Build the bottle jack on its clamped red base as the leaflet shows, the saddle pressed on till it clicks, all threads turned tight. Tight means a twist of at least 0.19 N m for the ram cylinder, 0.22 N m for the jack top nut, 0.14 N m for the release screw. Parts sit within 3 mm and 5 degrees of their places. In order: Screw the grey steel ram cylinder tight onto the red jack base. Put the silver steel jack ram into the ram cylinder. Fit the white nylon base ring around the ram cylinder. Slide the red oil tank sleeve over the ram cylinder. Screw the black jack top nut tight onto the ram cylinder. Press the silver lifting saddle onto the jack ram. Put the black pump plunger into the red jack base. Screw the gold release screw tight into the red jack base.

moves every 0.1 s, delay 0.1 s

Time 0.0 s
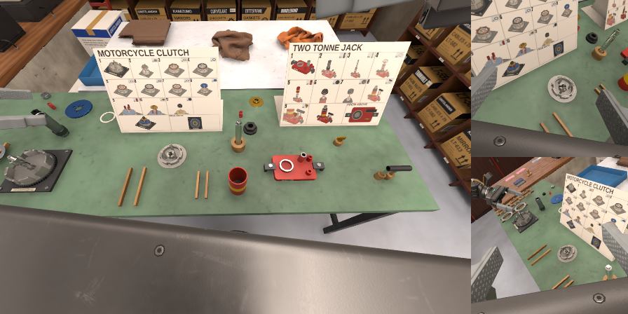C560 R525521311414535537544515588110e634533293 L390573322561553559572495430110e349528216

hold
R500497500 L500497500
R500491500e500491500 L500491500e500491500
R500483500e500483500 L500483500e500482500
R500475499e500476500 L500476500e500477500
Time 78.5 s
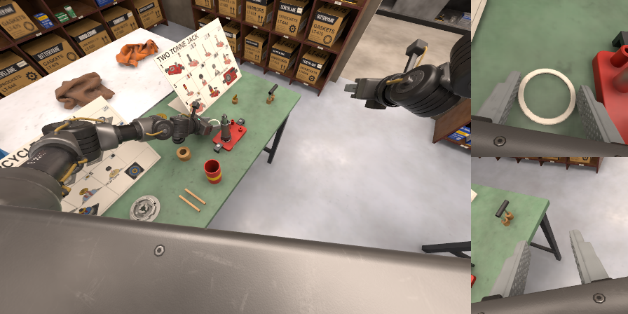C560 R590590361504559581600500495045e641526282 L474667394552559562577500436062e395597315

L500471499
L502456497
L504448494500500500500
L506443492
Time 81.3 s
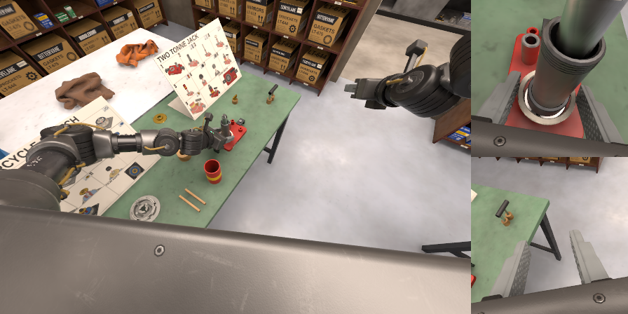C560 R590590361504559580600500495045e641526282 L490660370550559563578500438062e394599312

L500510500
L500510499
L499506500
hold
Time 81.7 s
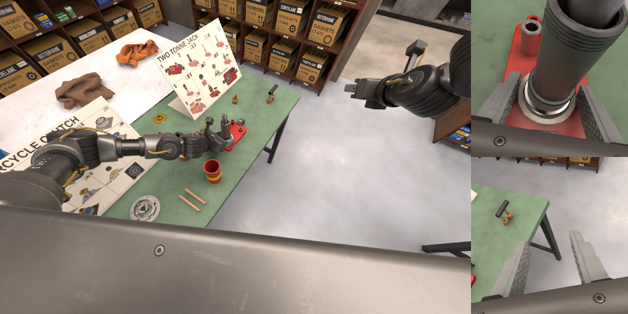C560 R590590361504559580600500495045e641526282 L490663370550559563578500438062e395601311

hold
L500501500500500500510
L500501500500500500509
hold
hold
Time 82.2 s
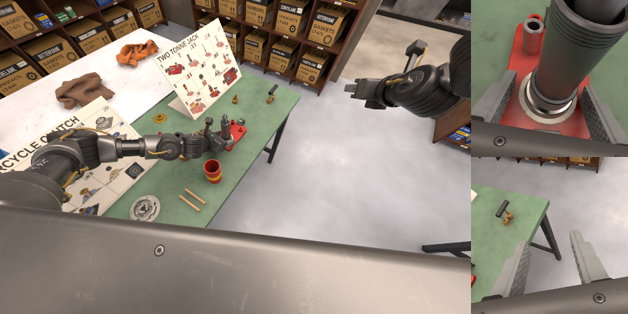C560 R590590361504559581600500495045e641526282 L490663370550558564578500438071e395601311

R492504497500497500540 L497495495
R477509492500493500540 L490486486
R460515487500488500540 L480474482500499500500
R447519482500484500533 L470465483500496500500
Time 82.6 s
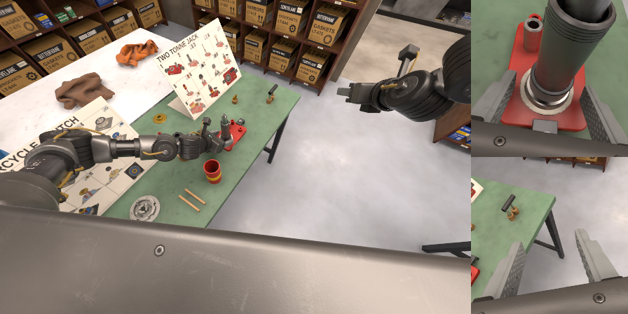C560 R581594358497559580600500504070e640528285 L486658366550559564579500438071e389599309

R440522480500482500500e487515522 L463459492500492500500
R439523479499481500500 L460457504500489500500
R441523479499481500500 L459458514500487500500
R440524478500481500500 L458458519500486500500e479464500
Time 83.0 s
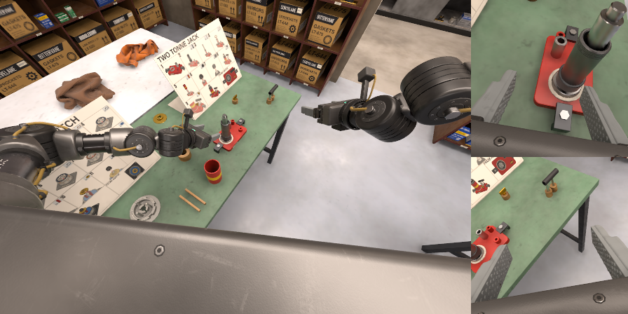C560 R557603349477560577596500529089e634535295 L470641366541559570586500450071e377588306

R440523478500481500500 L458458519500485500500
R439523478500481501500 L457457520500485500500
R439522477500481501500e478537520 L456458520500485500500
R440522477500481500500e475538520 L457458519500485500500
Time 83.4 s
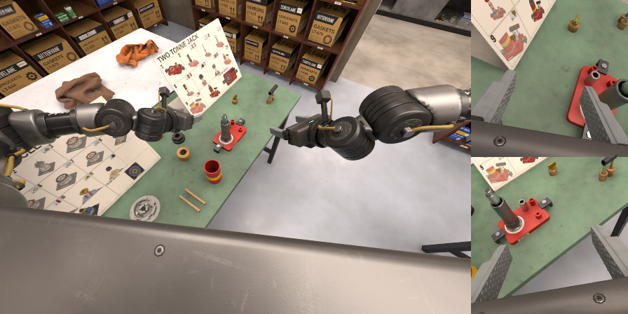C560 R533613340458560568585500553089e625549304 L453625373526558577595500468071e370573306

R440522477500481500500e473541518 L461462517500486500500
R440523477499481500500e471542516 L468469515499488501500
R441523477499481500500e469539515 L478479510499492501500
R442522478500481501500e467535512
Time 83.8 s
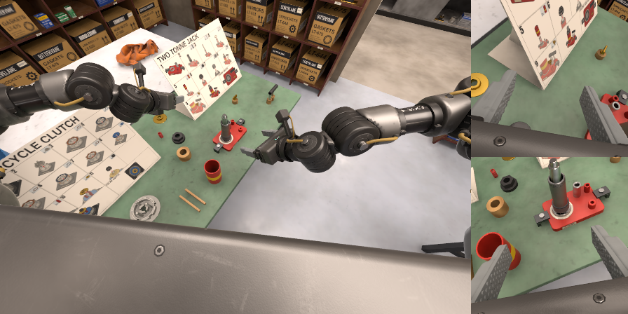C560 R508622331442561554568500573089e612565312 L440612379514559580599500483071e368563307

R441524477500481501500e463536510 L497498502500498500500
R442525478500481500500e461533509
R449527483500484500500e464532505 L500500500
R463527491500490500500e473528501
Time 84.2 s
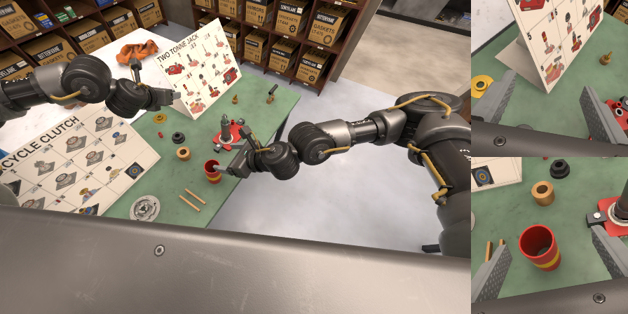C560 R485632322430561538548500588089e597578315 L439611379512559580599500485071e368562308

R479522496500495500500e484521498
R492512499
hold
R500500500
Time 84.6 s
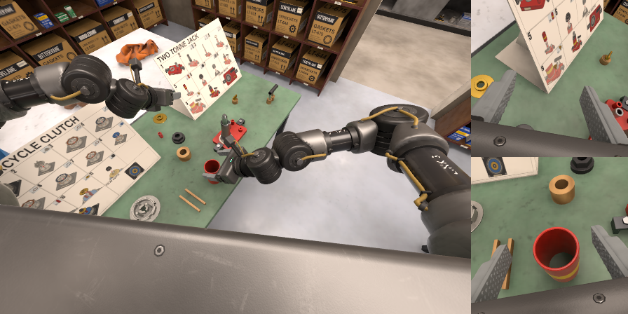C560 R480638321429561535544500590089e592584315 L439611379512559580599500485071e368562308

hold
hold
hold
R498510502
R495522504
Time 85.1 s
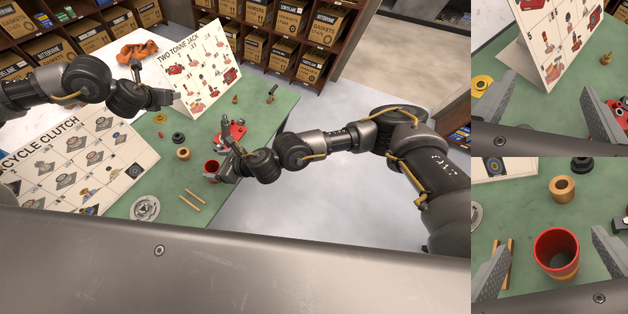C560 R479638321429561535544500590089e592585315 L439611379512559580599500485071e368562308

R493531506
R492532506
R493526505
R496517503
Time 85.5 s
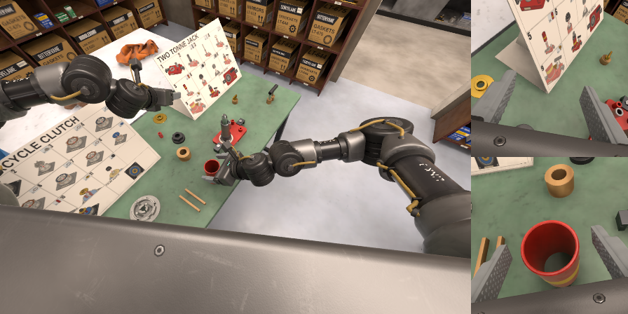C560 R476650324429561535544500590089e589594311 L439611379512559580599500485071e368562308

R498509501
hold
hold
hold
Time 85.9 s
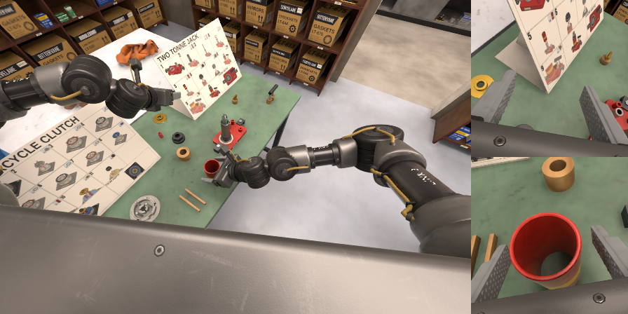C560 R475654324429561535544500590089e588596310 L439611379512559580599500485071e368562308

R500499500500499500460
R501499500500499500460
R501500500500500500460
R500500500500500500460
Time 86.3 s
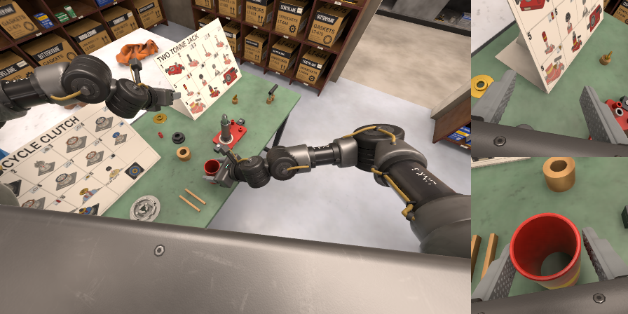C560 R476653324428561534543500590059e588595310 L439611379512559580599500485071e368562308

R500500500500500500460
R500500500500500500490
R500492500500501500490
R500478501500501500490
R498461507e498470515 L500499500
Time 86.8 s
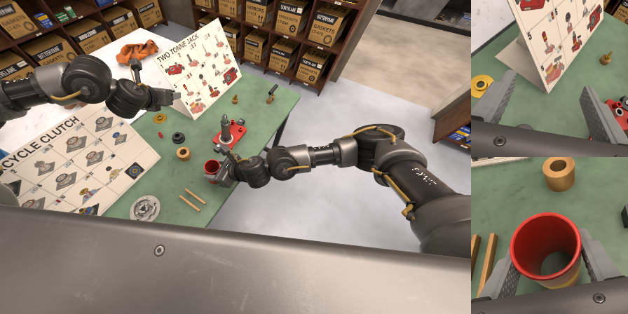C560 R476652324429561535544500590059e589593311 L439611379512559580599500485071e368562307

R496450517500502500500e494458520
R493446526500504500500e489453521
R491447533500505500500e486455518
R492450537501506501500e486454515
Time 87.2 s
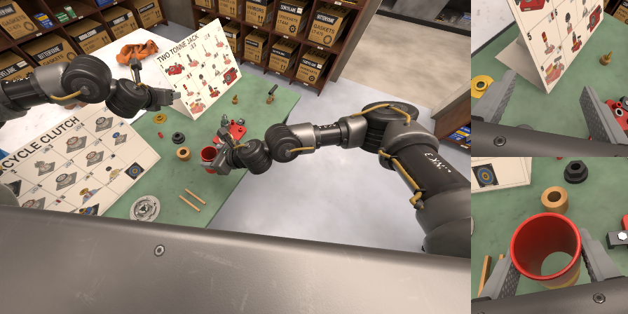C560 R474633332430561537547500588059e585576319 L439611379512559580599500485071e368562308

R492450538501506501500e486455512
R497453540501508500500
R503455543500511500500
R515466546500516500500
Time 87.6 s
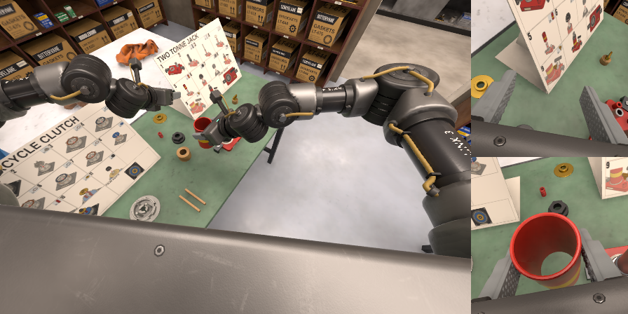C560 R471613348434561544556500583059e580559323 L439611379512559580599500485071e368562307

R528477549501521500500
R535493544501521500500
R535506537501519500500
R526523524500514500500
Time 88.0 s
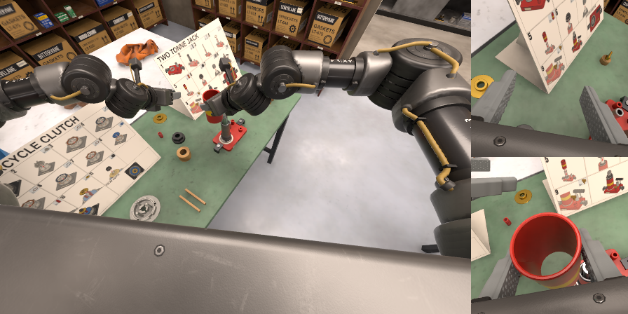C560 R482607367448561560576500565059e582555323 L439611379512559580599500485071e368562307

R512538511500507500500e502524498
R503550502e499533496
R500554498e500536495
R500551497e499534494
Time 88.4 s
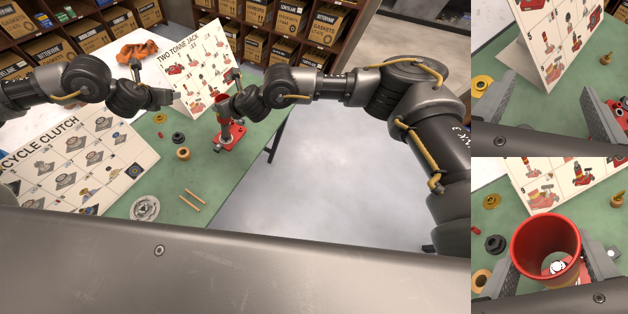C560 R487623372455561565582500557059e582567322 L439611379512559580599500485071e368562307

R501542498e499528494
R501528498e498518496
R500514497e499509498
Re501503499
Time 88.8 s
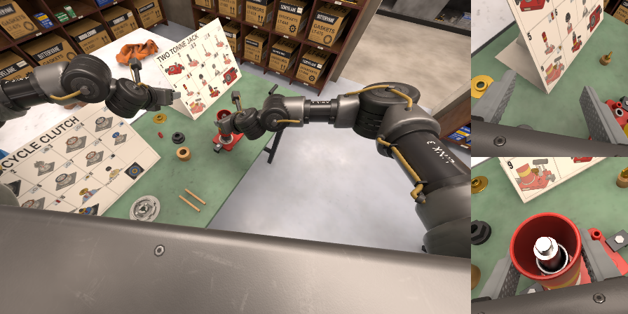C560 R487638372455561565582500557059e581575320 L439611379512559580599500485071e368562307

hold
hold
R501507500
R502514500501500501500
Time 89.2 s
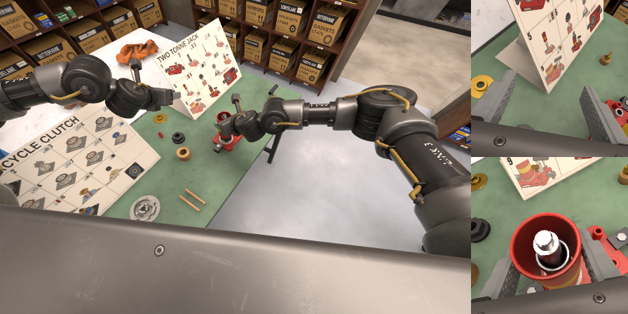C560 R487639371454561565582500558059e581576320 L439611379512559580599500485071e368562307

R502517499
R501515499
R500511499500500500500
R500508499
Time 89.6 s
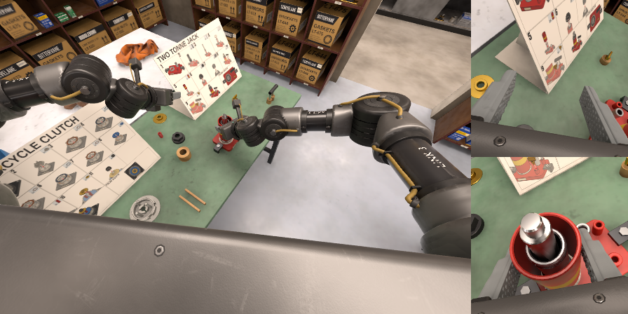C560 R487646372454560565582500558059e580580319 L439611379512559580599500485071e368562307

R500506499
R500505499
hold
R501501499
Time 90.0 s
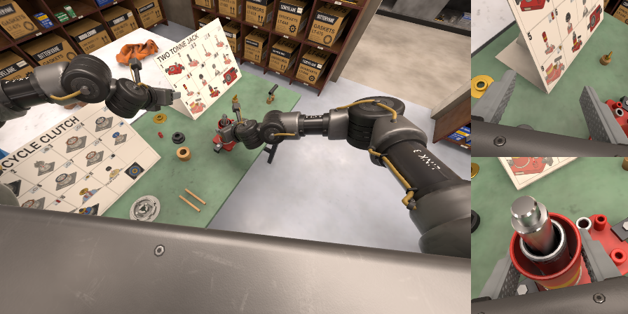C560 R487648372454560565582500557059e580581318 L439611379512559580599500485071e368562307

hold
hold
R501502500500500500520
hold
hold
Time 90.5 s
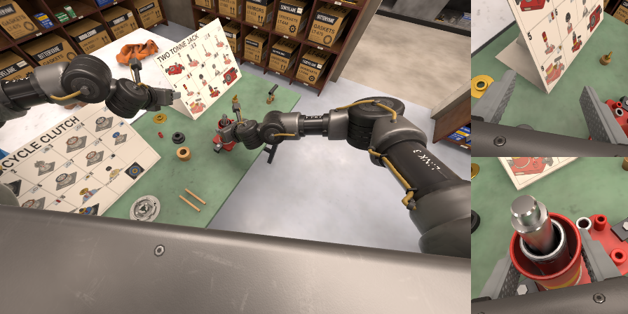C560 R487649372454560565582500557070e580582318 L439611379512559580599500485071e368562308

hold
hold
hold
R503495495 L499506499496496500500
R509486486 L496516498491487501500
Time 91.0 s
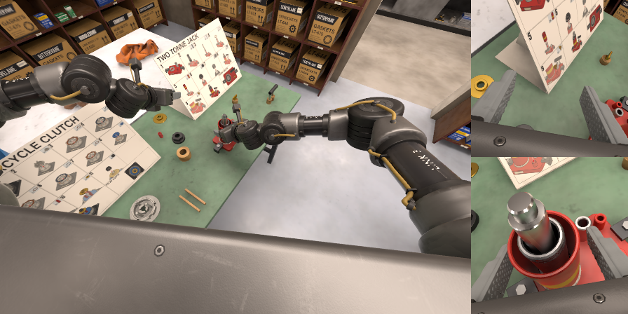C560 R488649372454560565582500557079e581582318 L439611379512559580599500486071e369562309

R517474480e523482501 L494525497484477500500e548484542
R524464478500501500500 L492532496479469499500e559473547
R528456482500503500500 L489536494476463497500e559468541
R529451489500504500500 L488538492475460495500
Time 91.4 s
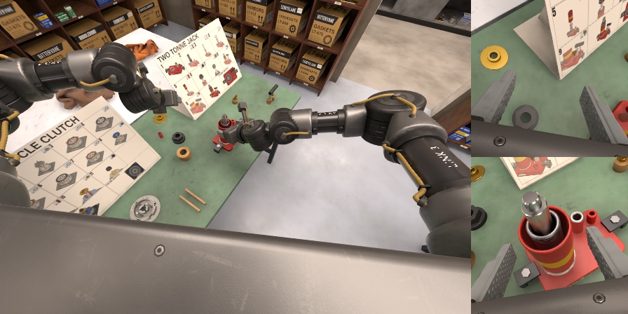C560 R495637364455560566583500556079e591573318 L437623377490577564598498518071e389553325

R531450496500505500500 L489537491476460491500
R536454500500507499500 L492539491477461487500
R544461502500508500500 L494539492480461483500
R552472503500510500500e532471489 L498537493483462481500e511480504
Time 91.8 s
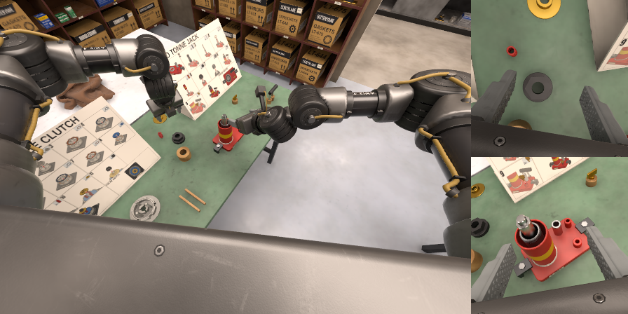C560 R509618362460560570587500550079e603560317 L433639374478594524573500569071e399557330

R559482503500511500500e536478484 L499533494486465481500e506481502
R562490502501511500500e540488479 L499524497490471483500
R557497501501510500500 L499518497494480487500
R545499502500509500500 L499508499
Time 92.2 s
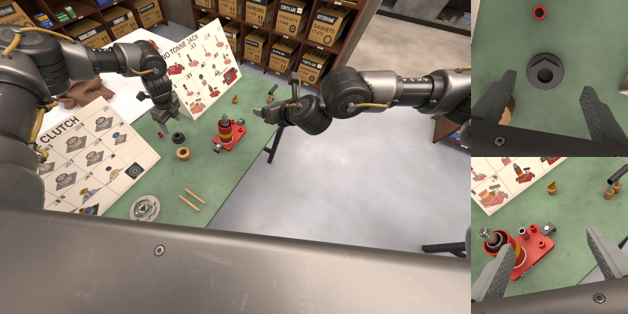C560 R532611363470559575593500537079e618554309 L432651372496600501536501593071e399555330

R531500502500507500500
R515500501 L500500500
hold
R500500500
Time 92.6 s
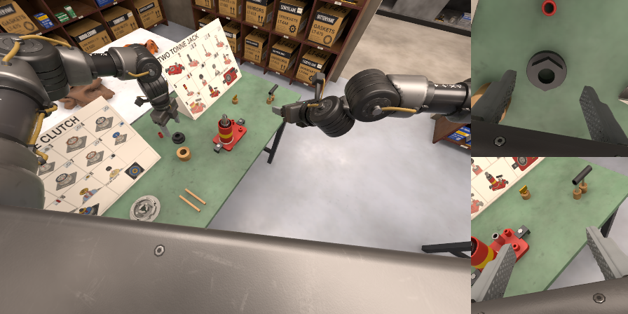C560 R543611364476558577596501529079e624554305 L432652372500600500531500595071e398556330

hold
hold
hold
L504516497500491500500
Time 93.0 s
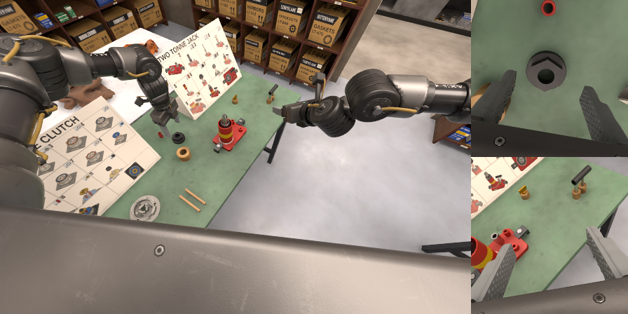C560 R543611364476559577596500529079e624554305 L432653372500600500532500595071e399556330

L506531495500483500500
L505534496500485500500
L502526499500492500500
L501514500
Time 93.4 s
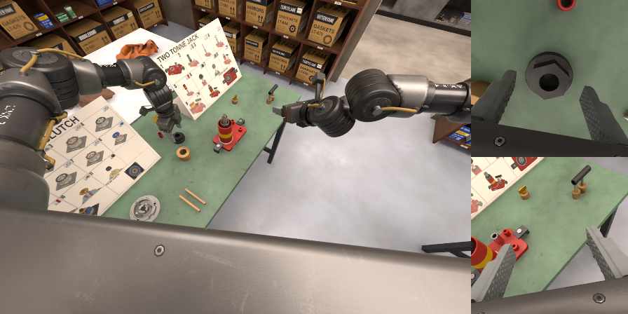C560 R543611364476559577596500529079e624554305 L434663371500600500515500599071e401565330

L500505499
hold
hold
hold
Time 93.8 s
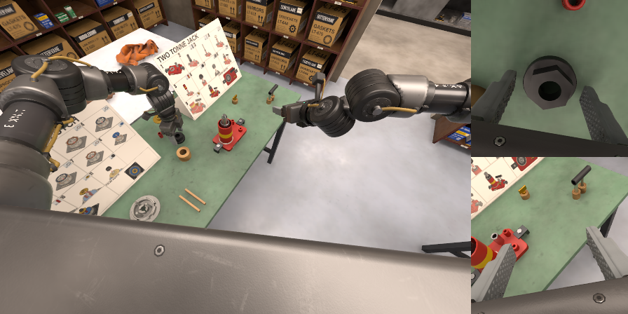C560 R543611364476559577596500529079e624554305 L434666371500600500514500599071e402566330

L500500500500500500460
L500499500500500500460
L500499500500500500460
L500500500500500500460
L500500500500500500460
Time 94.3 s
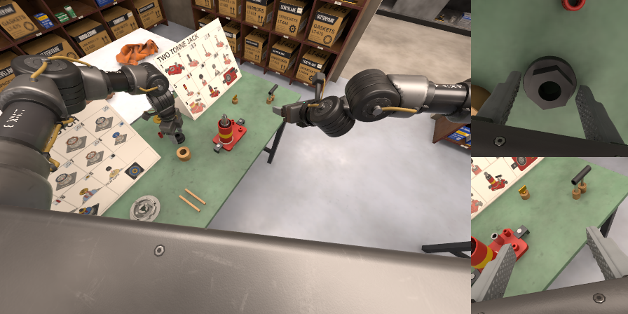C560 R543611364476559577596500529079e624554305 L434666371500600500514500599047e401565330

L500500500500500500460
L500500500500500500490
L500500500500500500490
L500492500500500500490
L501477500500499500500
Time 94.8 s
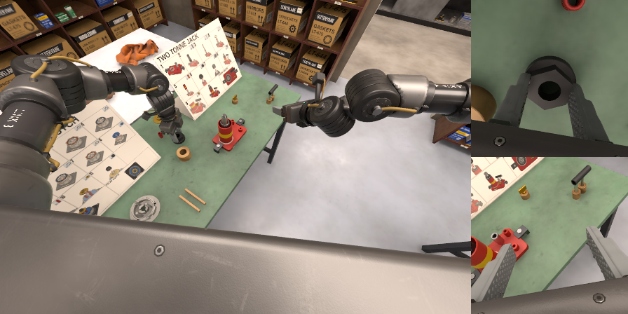C560 R543611364476559577596500529079e624554305 L434665371500600500514500599042e401565330

L505460500500496499500
L512447499500491499500e495468501
L518442499500485500500e503459504
L523440499500481500500e512452505
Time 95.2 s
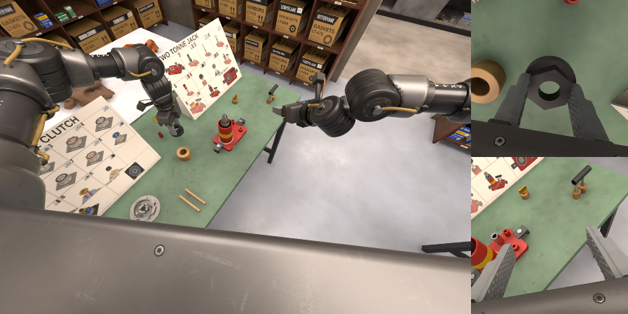C560 R543611364476559577596500529079e624554305 L438645371501600500501500600042e400552330

L526443499500478500500e519452505
L530445499500475500500e524452504
L536453498499470500500e530461504
R500498500 L545460499500462500500e537466505
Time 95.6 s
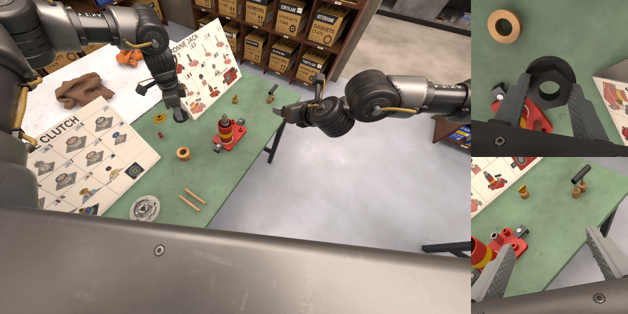C560 R543611364476558577596500529079e624554305 L450624370500600500467500594042e408534331

L553474498500455500500e544479507
L559487498500451500500e549488507
L561496498500450500500e552498507
L560500498500449500500e553502505
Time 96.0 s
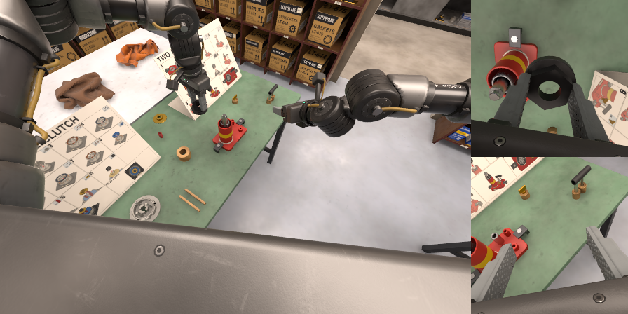C560 R543611364476559577596500529079e623554305 L473617370499600500415499553042e427528334

L551506498500456499500e545510504
L536515499501469499500e532515503
L518523499501483500500
L506524500
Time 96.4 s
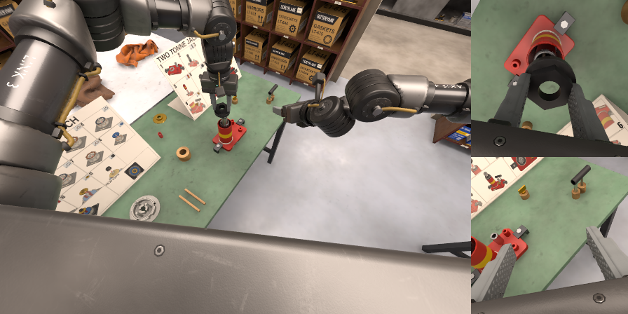C560 R543611364476558577596500529079e623554305 L489623369499600500400499509042e441534336

L501518500
L499509499500500499500
L500501499
hold
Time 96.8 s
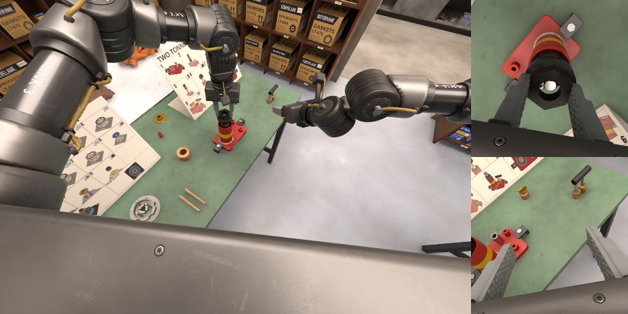C560 R543611364476559577596500529079e624554305 L489628369500600500400500508042e442538337

hold
L500498498
L500498497
L499500497
L499502499
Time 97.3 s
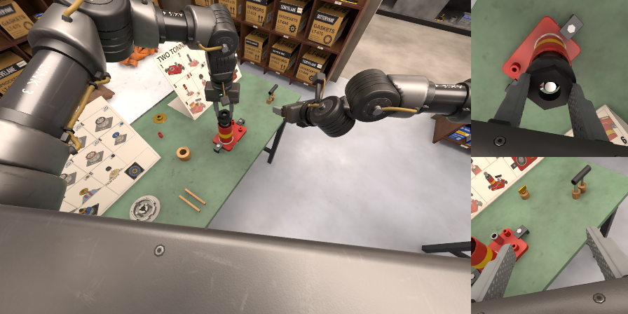C560 R543611364476559577596500529079e624554305 L489628369500600500400500508042e441538337

L500503500
L500503500
hold
L500500499
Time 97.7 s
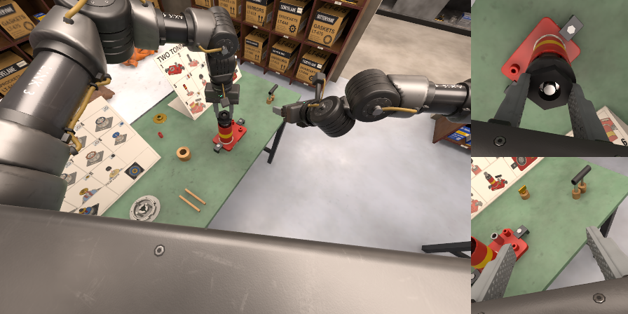C560 R543611364476559577596500529079e624554305 L489630369500600500400500508042e441539337

hold
hold
L500501501
L499504502
L499506502
